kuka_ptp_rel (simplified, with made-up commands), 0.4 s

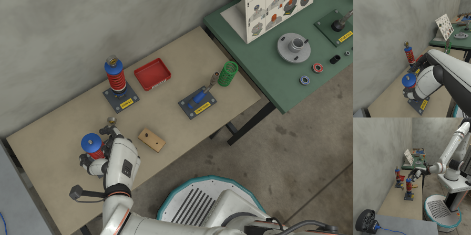R joints -26 3 137 115 -61 29, 587 31 270, 74 4 -68, 5 -100 0, 46, tips 21 20 176, 21 113 178, 9 62 104, -14 55 90, -31 56 82. Torso joints 531. Camera 343 91 1092, 11 -31 -94, -82 -56 9

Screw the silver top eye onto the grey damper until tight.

PTP_REL {A1 5.40, A2 -11.14, A3 4.44, A4 3.05, A5 4.13, A6 -14.72}
GRIP(31.8)
SET_thumb({thumb_x -0.1, thumb_y 12.1, thumb_z 0.0})
SET_index({index_x 0.1, index_y -11.1, index_z 0.0})
SET_ring({ring_x 0.1, ring_y 2.0, ring_z 3.2})
SET_little({little_x 0.5, little_y -0.8, little_z 1.1})
